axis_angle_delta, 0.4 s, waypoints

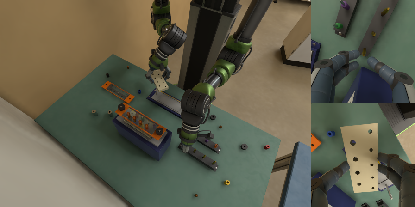R 378 -46 133, 0 -1 -100, -84 54 0, 46, tips 0 -32 145, 12 32 147, -12 32 147. L 574 228 94, -10 2 -100, 94 34 -8, 14, tips 0 16 146, 12 -15 147, -12 -15 147. Base. Camera 825 255 763, -43 -31 -85, -56 83 -2

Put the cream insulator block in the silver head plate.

right position: 1.3 6.9 -1.0; rotation: 0.02 0.01 1.00 20.3; gripper: 3.2; thumb: 0.0 1.6 -0.4; index: 0.0 -1.4 -0.3; middle: 0.0 -1.4 -0.3
left position: -0.1 -0.1 -0.1; rotation: -0.35 -0.74 -0.57 0.5; thumb: 0.0 0.0 0.0; index: 0.0 0.0 0.0; middle: 0.0 0.0 0.0
base: 0.0 0.0 0.0
